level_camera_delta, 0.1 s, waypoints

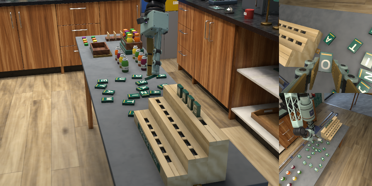R 49 485 1403, -5 86 -51, -45 44 78, 35. Camera 642, -1 39 92, 100 2 0

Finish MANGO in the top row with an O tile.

R495475402497496473491
